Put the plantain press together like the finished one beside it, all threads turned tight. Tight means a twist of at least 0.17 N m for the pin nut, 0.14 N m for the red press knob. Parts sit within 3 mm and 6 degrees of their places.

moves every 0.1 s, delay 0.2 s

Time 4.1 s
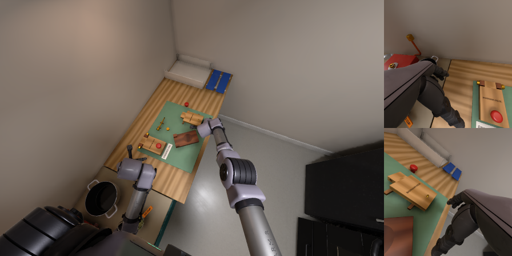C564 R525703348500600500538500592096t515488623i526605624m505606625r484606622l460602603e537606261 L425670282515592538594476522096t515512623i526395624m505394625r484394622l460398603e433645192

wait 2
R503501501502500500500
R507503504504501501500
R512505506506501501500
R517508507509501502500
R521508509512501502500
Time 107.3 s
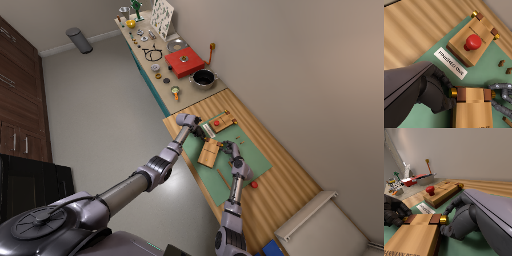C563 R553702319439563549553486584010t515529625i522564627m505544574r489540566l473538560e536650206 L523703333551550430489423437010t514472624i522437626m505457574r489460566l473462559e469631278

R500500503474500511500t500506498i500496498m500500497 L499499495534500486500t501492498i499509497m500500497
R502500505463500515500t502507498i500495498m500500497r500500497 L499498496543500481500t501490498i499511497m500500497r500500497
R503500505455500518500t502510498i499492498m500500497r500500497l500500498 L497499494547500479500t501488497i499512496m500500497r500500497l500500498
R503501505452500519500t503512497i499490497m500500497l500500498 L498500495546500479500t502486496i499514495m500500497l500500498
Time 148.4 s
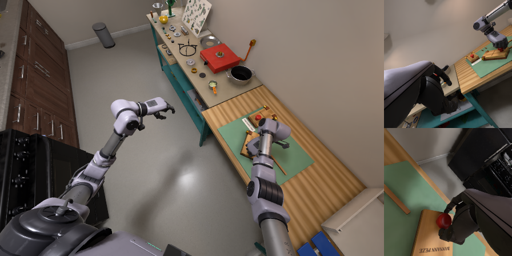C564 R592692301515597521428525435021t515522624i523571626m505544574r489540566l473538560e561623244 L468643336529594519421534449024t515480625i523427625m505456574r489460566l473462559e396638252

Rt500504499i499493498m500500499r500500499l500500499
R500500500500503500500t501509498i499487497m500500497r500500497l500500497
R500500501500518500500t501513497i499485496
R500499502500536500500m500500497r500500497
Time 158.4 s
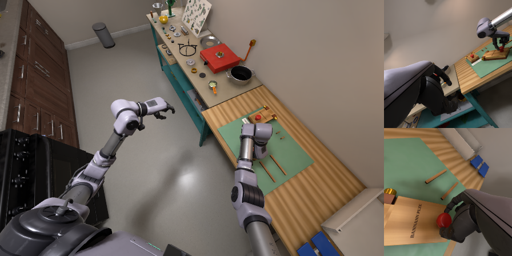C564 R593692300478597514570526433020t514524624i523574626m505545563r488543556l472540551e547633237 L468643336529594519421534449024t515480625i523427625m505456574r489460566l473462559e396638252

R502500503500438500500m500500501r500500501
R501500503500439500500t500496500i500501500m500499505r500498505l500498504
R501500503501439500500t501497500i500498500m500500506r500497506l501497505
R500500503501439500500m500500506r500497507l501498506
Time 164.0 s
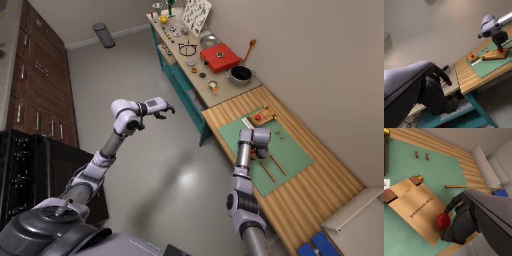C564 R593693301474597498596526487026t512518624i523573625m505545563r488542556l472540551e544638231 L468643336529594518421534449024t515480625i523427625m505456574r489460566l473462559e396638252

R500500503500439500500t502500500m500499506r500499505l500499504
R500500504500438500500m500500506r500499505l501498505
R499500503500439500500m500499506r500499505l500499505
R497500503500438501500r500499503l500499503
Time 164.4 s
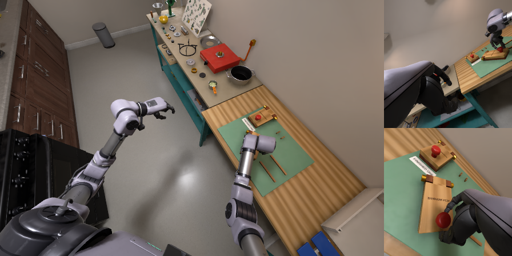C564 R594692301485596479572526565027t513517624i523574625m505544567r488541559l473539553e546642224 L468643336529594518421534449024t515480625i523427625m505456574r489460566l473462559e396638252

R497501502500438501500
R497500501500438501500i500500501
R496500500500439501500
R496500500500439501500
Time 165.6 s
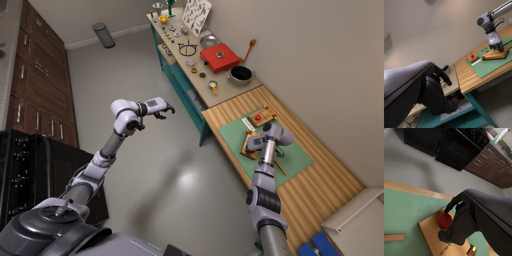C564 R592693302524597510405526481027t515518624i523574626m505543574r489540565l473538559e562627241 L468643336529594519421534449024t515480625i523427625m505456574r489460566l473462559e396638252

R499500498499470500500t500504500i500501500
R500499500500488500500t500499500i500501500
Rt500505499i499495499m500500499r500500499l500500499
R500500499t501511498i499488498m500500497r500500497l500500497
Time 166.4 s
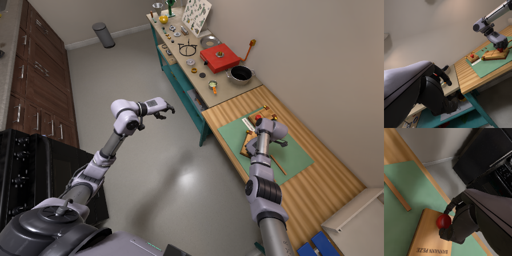C564 R592693302515597521429525434019t515522624i522568625m505543571r489540563l473538557e560623245 L468643336529594519421534449024t515480625i523427625m505456574r489460566l473462559e396638252

R500500503500536500500m500500497r500500497l500500498
R501500503500550500500m500500497r500501497l500500498
R501501503500557500500t502508499i499490498m500500497l500501498
R502501503500560500500t503510498i499488497m500500497r500501498l500501498
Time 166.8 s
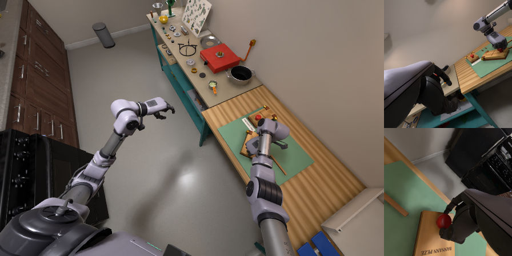C564 R592692302521597514411525461019t514523624i522569626m505543568r489540560l473538555e562626241 L468643336529594519421534449024t515480625i523427625m505456574r489460566l473462559e396638252

R503501503501561500500t503512497i499486496m500500497r500501498l500501498
R503501503501562499500t503514497i499485496m500501498l500501498
R504501502501562499500t503516496i499483495r500501499
R504500501501562500500t503518496i498482494m500501499r500501499l500501499
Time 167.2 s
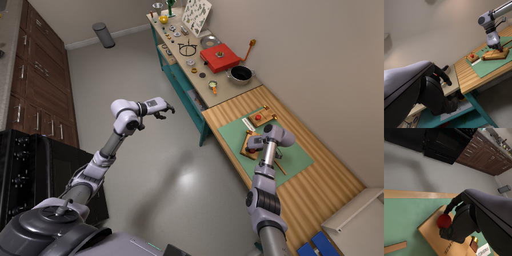C564 R593693303525597494412525540018t514523624i522569626m505543564r488542557l473539552e561635231 L468643336529594518421534449024t515480625i523427625m505456574r489460566l473462559e396638252

R504500500500561500500m500501499
R504501499500561500500
R503501499500561499500
R503501497500562499500
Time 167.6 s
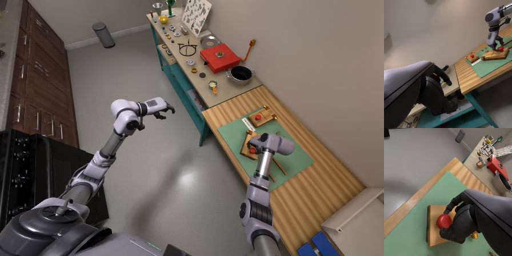C564 R594692302511597477474526593018t513523624i522568625m505545563r488543556l472540551e554641224 L468643336529594518421534449024t515480625i523427625m505456574r489460566l473462559e396638252

R502501497499561499500
R501501496499562499500
R500501495499562499500
R499501495499562500500
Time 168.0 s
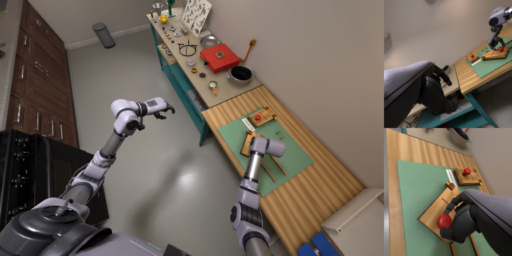C564 R594693302489597477554525580018t513524624i522569625m505545563r488543556l472540551e547643223 L468643336529594519421534449024t515480625i523427625m505456574r489460566l473462559e396638252

R499501494499562500500
R498501495499562500500
R497501495499562500500
R496501496499562501500
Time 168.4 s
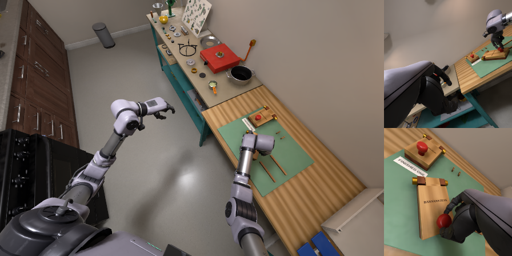C564 R594693301475597494596525511018t514524624i522569625m505545563r488543556l472540551e544639230 L468643336529594519421534449024t515480625i523427625m505456574r489460566l473462559e396638252

R496501497499560501500t503512497i499486496
R496501497499555501500t501504499i500495499
R496501498499544500500t499500500i500501500
R498500499499510500500t499500500
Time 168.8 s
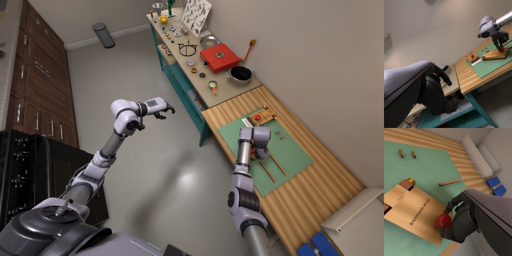C564 R593693301478597515570526434019t515524624i522569625m505545563r488543556l472540551e548632239 L468643336529594519421534449024t515480625i523427625m505456574r489460566l473462559e396638252

R500500500500475501500i500501500
R502501501500451501500t500499500i500501500
R503500502500442500500t500497500i500502500
R503500503500440500500t501494500i501505500m500499503r500499503l500499502
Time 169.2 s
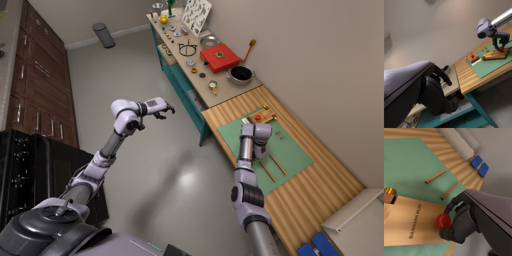C564 R593693300478596514570526433021t514522624i523571626m505545563r488543556l472540551e547633237 L468643336529594519421534449024t515480625i523427625m505456574r489460566l473462559e396638252

R502500503500439500500t501496500m500498507r500498506l501498505
R502500503500438500500i500502500m500498508r500497507l501497506
R501500503501438500500m500499507r500499506l500499505
R500500504501438500500i500499500m500500505r500500504l500500504
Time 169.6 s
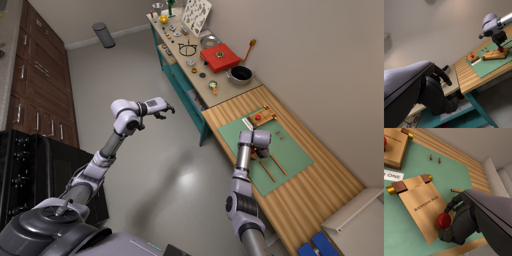C564 R593693301474596492596526508027t515518624i523576626m505543567r488541560l473538554e544640229 L468643336529594518421534449024t515480625i523427625m505456574r489460566l473462559e396638252

R500500504501438500500m500501503r500500503
R499499503501438500500m500501502
R498500502500439500500
R497500502500439500500
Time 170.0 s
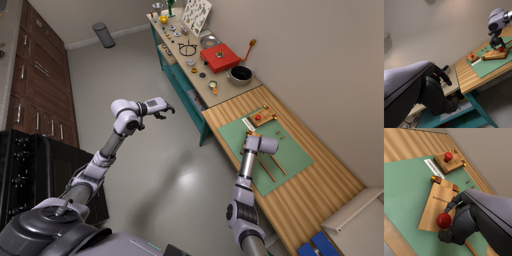C565 R594693302490596476555526579027t515517624i523575626m505543573r489540565l473538559e547643223 L468643336529594519421534449024t515480625i523427625m505456574r489460566l473462559e396638252

R497499503500439501500
R497500501500440501500
R497500500500440501500
R496500499500439501500
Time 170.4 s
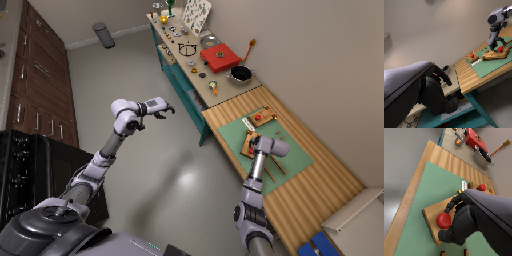C564 R594693302512596476475526593027t515517624i523575626m505544574r489540566l473538559e555641224 L468643336529594519421534449024t515480625i523427625m505456574r489460566l473462559e396638252

R497499499499437501500
R497499498499439501500
R498499497499440501500
R498500496499438501500
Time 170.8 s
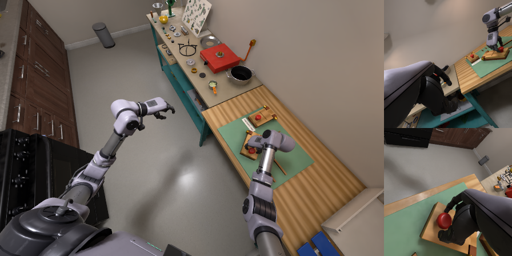C564 R593693303526596494413526542027t515517624i523575626m505544574r489540566l473538559e561634233 L468643336529594519421534449024t515480625i523427625m505456574r489460566l473462559e396638252

R499500497499439501500t500502500i500499500
R499499497500444500500t500505500i499495500
R500499497500453500500t500509500i499492500
R499500498499472500500t500511500i499489500
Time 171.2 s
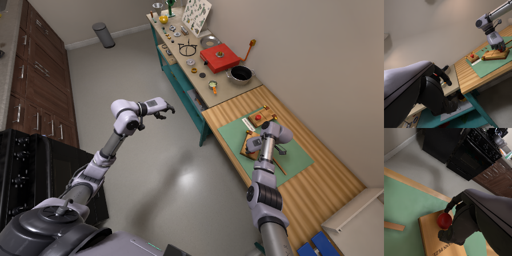C564 R592693302521597515411525462026t515518624i523575626m505544574r489540566l473538559e561625243 L468643336529594519421534449024t515480625i523427625m505456574r489460566l473462559e396638252

R500500500499489500500t501500500i500499500
Rt501506498i500493498m500500499r500500499l500500499
Rt501513496i499486495m500500497r500500497l500500497
R500500500500502500500t501521494i498479493
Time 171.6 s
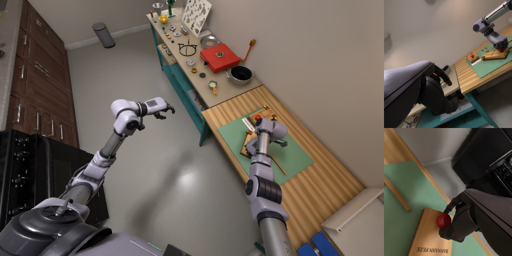C564 R592693302515597521429525434020t515523625i523571626m505544574r489540566l473538559e560623245 L468643336529594519421534449024t515480625i523427625m505456574r489460566l473462559e396638252

R500499501500512500500t502524493i498477492m500500497r500500497
R500499503500523499500t503524493i498477492m500500497r500500497l500500498
R500499503500532499500t505526492i498474491m500500497l500500498
R500500503500538500500m500500497r500500497l500500498
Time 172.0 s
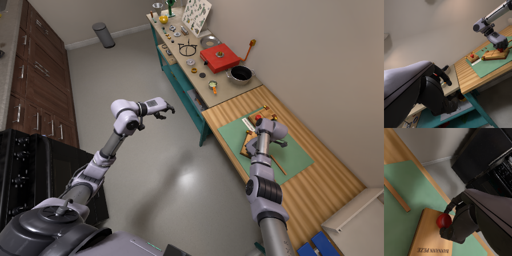C564 R592693302517597519423525442017t512524624i522569625m505544571r489540562l473538556e561623244 L468643336529594519421534449024t515480625i523427625m505456574r489460566l473462559e396638252

R501500503501540500500m500500497r500501497l500501498
R502499503501540500500
R502500503500540500500i498473490m500500497r500501498l500501498
R502500503500540500500
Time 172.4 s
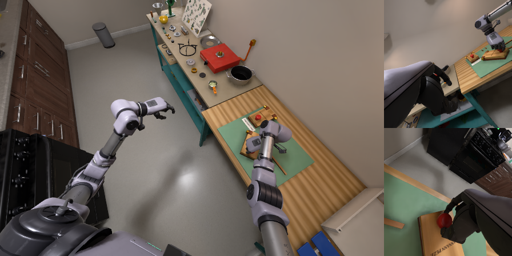C565 R592693303525596508404526489017t513525624i522569625m505544567r488540558l473538554e562629238 L468643336529594518421534449024t515480625i523427625m505456574r489460566l473462559e396638252

R501500503501540500500
R502500502501540500500t506525492m500501498r500501499l500501499
R503500502500540500500
R503499502500540500500
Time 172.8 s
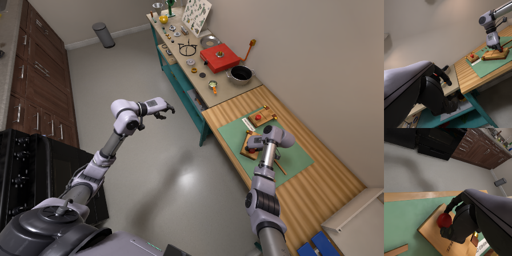C565 R592693303525597493413526542017t513525624i522569625m505544564r488541557l473539552e561635231 L468643336529594518421534449024t515480625i523427625m505456574r489460566l473462559e396638252

R502499501501540500500
R502500501501540500500
R502500500500541500500
R502499500500541500500
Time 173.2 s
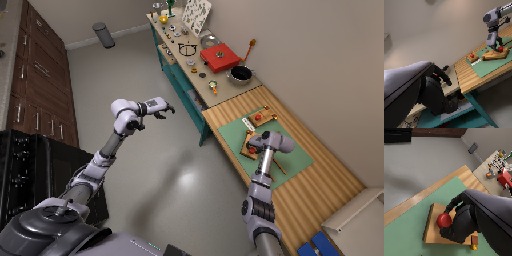C564 R593693303517597481449525582018t514525624i522569625m505545563r488542556l472540551e557640225 L468643336529594518421534449024t515480625i523427625m505456574r489460566l473462559e396638252

R502500500500541500500
R502500499500540500500
R502499499500539499500
R502499498500540499500
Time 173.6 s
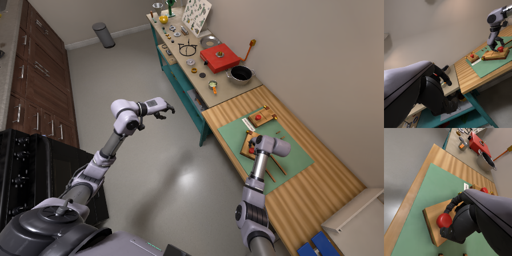C564 R594693302504597474502526597018t514525624i522569625m505545563r488542556l472540551e552642223 L468643336529594518421534449024t515480625i523427625m505456574r489460566l473462559e396638252

R501500498500541500500
R501500498500539500500
R501500499500536500500
R501500499500530500500
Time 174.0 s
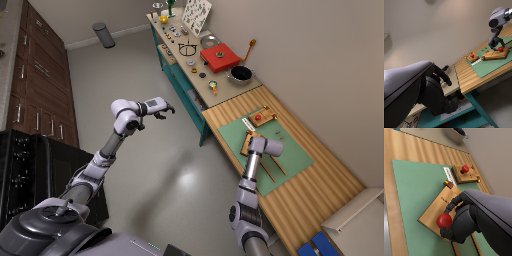C564 R594693302490597476554526580018t513525624i522569625m505545563r488542556l472540551e547643223 L468643336529594519421534449024t515480625i523427625m505456574r489460566l473462559e396638252

R501499499500519499500
hold
R500500500500501500500
R500500500
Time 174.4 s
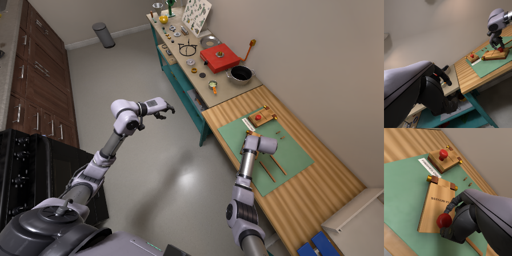C564 R594693301483597481578525557018t513525624i522569625m505545563r488542556l472540551e545642225 L468643336529594519421534449024t515480625i523427625m505456574r489460566l473462559e396638252

hold
hold
hold
R500500500500506500500
R500500499500512500500
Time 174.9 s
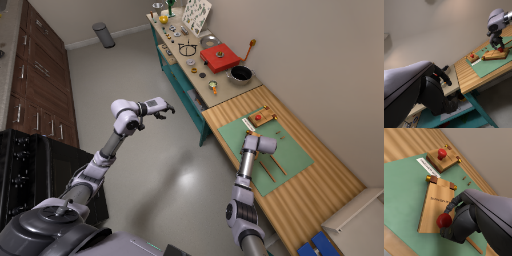C564 R594693301482597481578525557018t514525624i522569625m505545563r488542556l472540551e545642225 L468643336529594519421534449024t515480625i523427625m505456574r489460566l473462559e396638252

R500500499500516500500t507526492r500501499l500500499
R500500499500518500500
R500500499500519500500
R500500499500519500500
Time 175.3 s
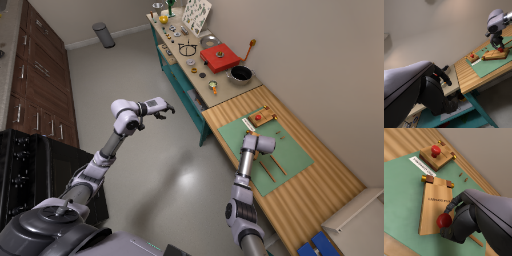C564 R594693301479597485587526543018t514525624i522569625m505545563r488543556l472540551e544641226 L468643336529594519421534449024t515480625i523427625m505456574r489460566l473462559e396638252

R500500499499519500500
R500500499500519500500
R499500499500520499500
R499500499500519499500
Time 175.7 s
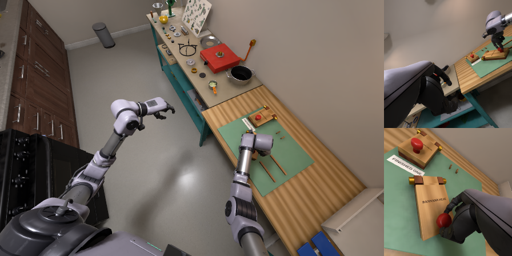C564 R594693301476596490595526518018t515525624i522569625m505545563r488543555l472540551e544640229 L468643336529594519421534449024t515480625i523427625m505456574r489460566l473462559e396638252

R499500499500519500500
R500500498500519500500
R500500499499519500500
R499500499499518500500
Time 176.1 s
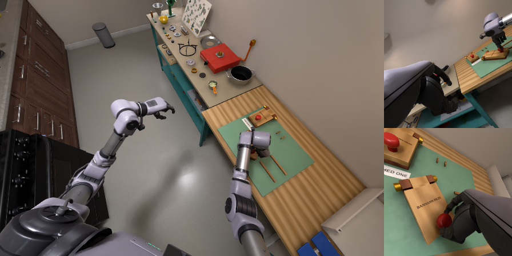C564 R593693301474597498596525491018t514525624i522569625m505545563r488543555l472540551e544638231 L468643336529594519421534449024t515480625i523427625m505456574r489460566l473462559e396638252

R500500500500498500500
hold
R501500499
hold
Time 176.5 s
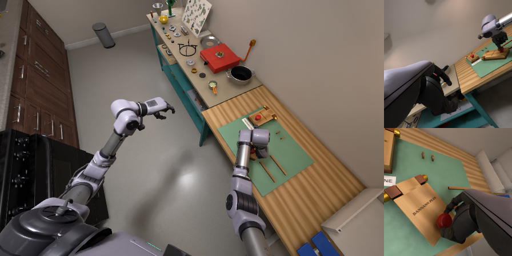C564 R593693301474597500595526483018t515525624i522569625m505545563r488543555l472540551e544638232 L468643336529594519421534449024t515480625i523427625m505456574r489460566l473462559e396638252

hold
R500500499500506500500
R500500499500512499500
R500500498500516499500
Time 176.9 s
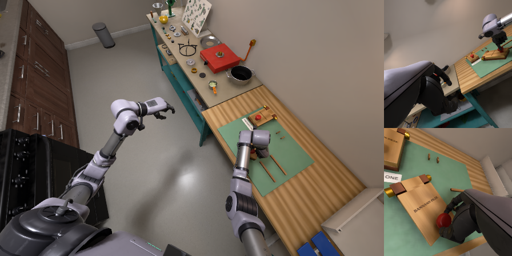C564 R593693301474597500595526483018t515524624i522569625m505545563r488543555l472540551e544637232 L468643336529594519421534449024t515480625i523427625m505456574r489460566l473462559e396638252

R500500498499517500500
R500500500500496500500
hold
hold
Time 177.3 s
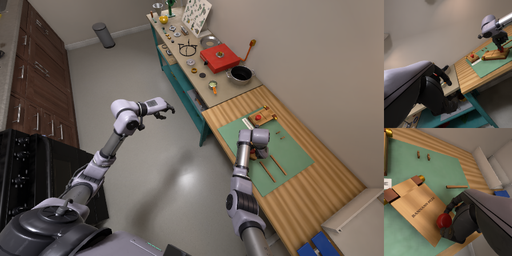C564 R593693301475597505590525465018t513525624i522569625m505545563r488543555l472540551e545636234 L468643336529594519421534449024t515480625i523427625m505456574r489460566l473462559e396638252

hold
hold
R500500500499506500500
R500500499499512500500
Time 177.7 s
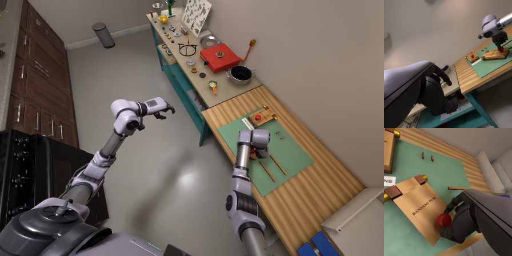C564 R593693301475597503594525475018t515524624i522569625m505545563r488543555l472540551e544637233 L468643336529594519421534449024t515480625i523427625m505456574r489460566l473462559e396638252

R500500499499516500500
R499500498500517500500
R500500500500495500500
hold
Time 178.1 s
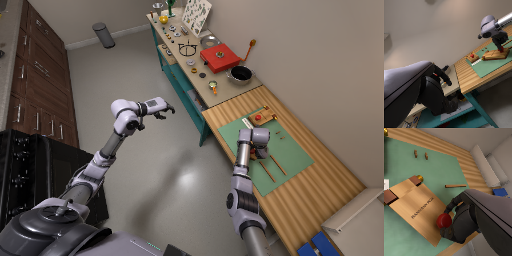C564 R593693301475597506588525460017t512525624i522569625m505545563r488543555l472540551e546635235 L468643336529594519421534449024t515480625i523427625m505456574r489460566l473462559e396638252

hold
hold
hold
R500500499500505500500
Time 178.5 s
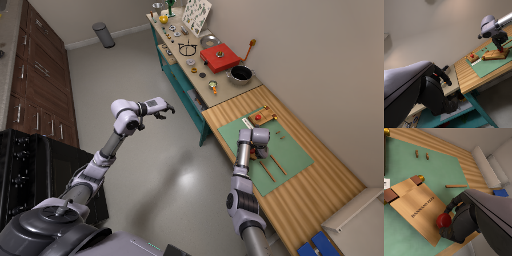C565 R593693301475597504591525467018t515524624i522569625m505545563r488543555l472540551e545636234 L468643336529594519421534449024t515480625i523427625m505456574r489460566l473462559e396638252

R500500499500511500500
R500500499500515500500
R500500498500516500500
R500500500500496500500
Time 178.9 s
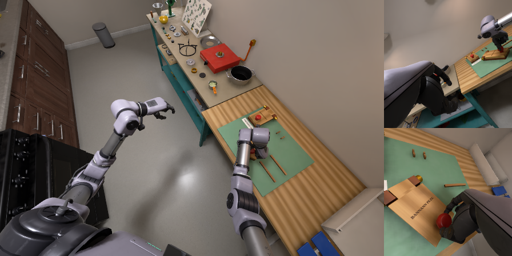C564 R593693301475597507587525458018t513525624i522569625m505545563r488543555l472540551e546635235 L468643336529594519421534449024t515480625i523427625m505456574r489460566l473462559e396638252

Rt511526492
hold
hold
hold
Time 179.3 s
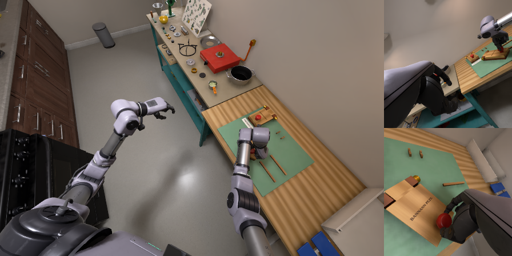C564 R593693301475597507588526459018t514524624i522569625m505545563r488543555l472540551e545635235 L468643336529594518421534449024t515480625i523427625m505456574r489460566l473462559e396638252

R501499500500503499500
R501499500500507499500
R501499500499509499500
R501499500499508499500
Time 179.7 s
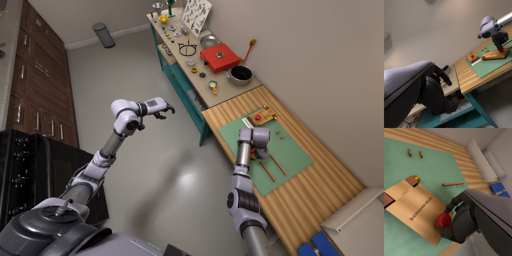C565 R593693301475597508586526456018t514524624i522569625m505545563r488543555l472540551e546635235 L468643336529594519421534449024t515480625i523427625m505456574r489460566l473462559e396638252

R501499500500505499500
R501500500500503500500
hold
R501499500
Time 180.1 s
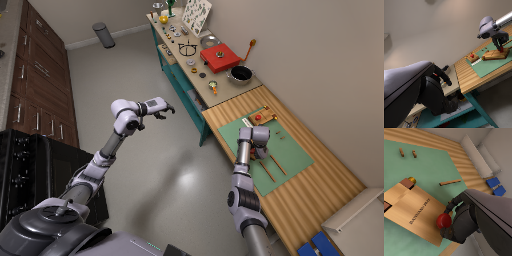C564 R593693301476597509583525450018t513525624i522569625m505545563r488543555l472540551e546634236 L468643336529594519421534449024t515480625i523427625m505456574r489460566l473462559e396638252

R501499500500499500500t510524493i498476491
R501499500500492500500t510519495i498480493
R501499501500486499500t510516496i498483494
R501499501500488499500t509514497i498485496
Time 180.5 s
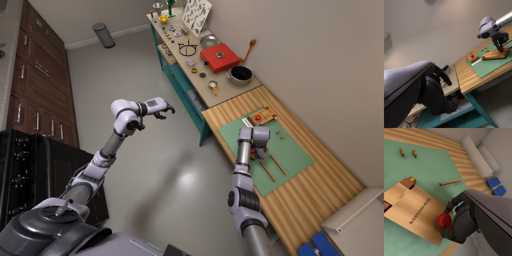C564 R593693301476597508585525453018t513524624i522569625m505545563r488543555l472540551e546635236 L468643336529594519421534449024t515480625i523427625m505456574r489460566l473462559e396638252

Rt507513497i499487496
Rt504511498i498487497
Ri499488497
Rt503508499i499491498
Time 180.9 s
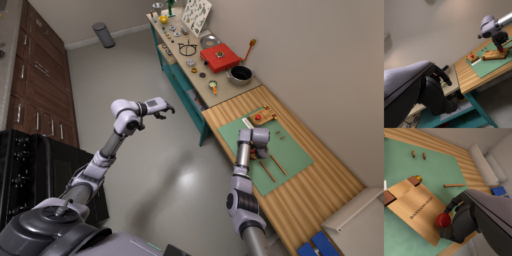C565 R593693301476597505590525463020t516523624i522569626m505545563r488543555l472540551e545636234 L468643336529594518421534449024t515480625i523427625m505456574r489460566l473462559e396638252

Rt501503499i500497499
Rt501500500i500501500
hold
Rt501500500i500501500
Rt500499500
Rt500497500i500503500
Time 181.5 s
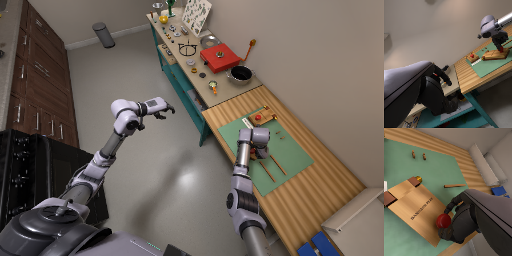C564 R593693301476597506589525463023t517521624i523572626m505545563r488543555l472540551e545636234 L468643336529594519421534449024t515480625i523427625m505456574r489460566l473462559e396638252

Rt500493500i501506500m500499503r500499503l500499503
Rt499494500i501506500m500500506r500498506l501498505
Rm500500506r500497507l501498506
Rm500500506r500498506l500499505
Rm500499505r500499505l500500504
R500499500t499499500i500501500m500499505
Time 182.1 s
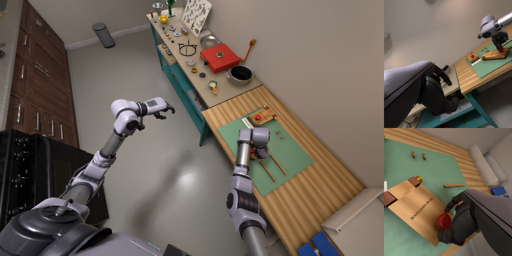C564 R593693301476597506589525463031t516515624i523578626m505545569r489540562l473538556e545636234 L468643336529594519421534449024t515480625i523427625m505456574r489460566l473462559e396638252

R500496500t499498500i500502500
R500492500i500502500
R500486500
R500479499i500501500
